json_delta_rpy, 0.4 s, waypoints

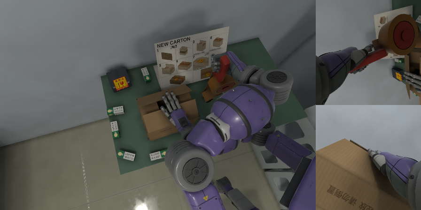R 564 119 179, 60 7 -79, 80 -4 60, 30, tips 54 105 74, 27 145 95, 4 154 101, -17 148 94. L 576 -7 466, 48 67 -56, -79 61 6, 0, tips 65 -96 79, 22 -45 81, 5 -42 73, -12 -44 68. Base. Camera 351 280 987, 32 -15 -94, -41 -91 0

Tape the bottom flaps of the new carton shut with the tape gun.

{"right": {"position": {"x": -25.0, "y": 1.0, "z": -40.4}, "rotation": {"roll": -0.3, "pitch": 8.0, "yaw": -0.2}, "thumb": {"thumb_x": 1.0, "thumb_y": -2.0, "thumb_z": 3.0}, "index": {"index_x": 0.1, "index_y": -1.8, "index_z": 1.2}, "middle": {"middle_x": 0.0, "middle_y": -0.5, "middle_z": 1.4}, "ring": {"ring_x": -0.6, "ring_y": -4.8, "ring_z": 5.8}}, "left": {"position": {"x": 0.6, "y": -7.6, "z": -20.4}, "rotation": {"roll": 0.3, "pitch": -0.4, "yaw": 0.0}, "thumb": {"thumb_x": 0.2, "thumb_y": 0.4, "thumb_z": 0.5}, "index": {"index_x": 0.1, "index_y": 1.2, "index_z": -5.4}, "middle": {"middle_x": 0.1, "middle_y": -1.7, "middle_z": -5.4}, "ring": {"ring_x": 0.0, "ring_y": -0.4, "ring_z": -3.7}}, "base": {"forward": 0.4, "left": -0.4, "turn_left": 0.0}}
